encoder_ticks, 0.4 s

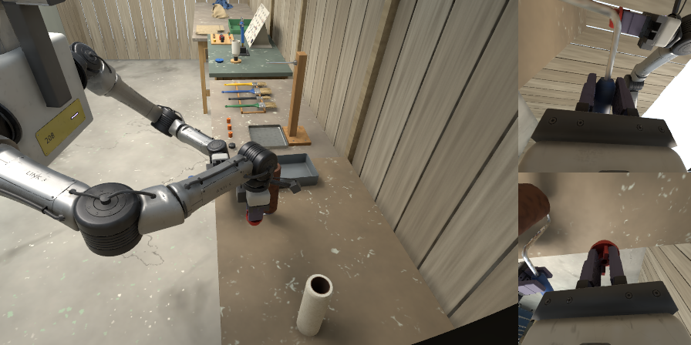R joints 81 24 -84 71 82 -89 31, 636 -145 163, 0 0 -100, 26 -96 0, 16. L joints 32 27 -48 93 122 -33 10, 529 5 126, 24 -97 0, 0 0 100, 28. Torso joints 381. Base. Camera 651 -710 753, -1 78 -62, 100 5 4
2969,2323,1088,2856,2976,1032,2404,16,2409,2357,1498,3107,3437,1674,2166,28,381,0,0,2048

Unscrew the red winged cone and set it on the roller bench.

2875,2295,1077,2785,2916,1116,2444,0,2410,2357,1497,3106,3437,1674,2168,1,381,0,0,2048
